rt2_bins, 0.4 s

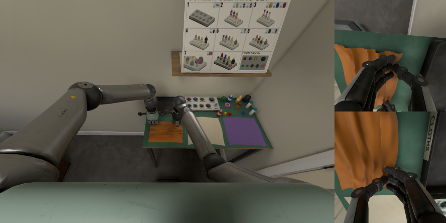R 569 -68 36, 3 0 -100, 100 -1 3, 0, tips 0 -15 143, 23 -3 145, 0 2 146, -23 -4 145. L 567 95 35, 0 0 -100, 100 -1 0, 0, tips 0 14 144, 23 2 145, 0 -2 147, -23 3 145. Base. Head 0 54. Camera 129 0 786, 58 0 -81, 0 -100 0

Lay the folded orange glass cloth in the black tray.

0 146 128 148 128 102 128 255 128 128 128 128 128 128 128 128 128 128 128 128 146 128 147 128 99 128 255 128 127 128 128 129 128 128 129 128 128 128 128 128 128 128 128 128
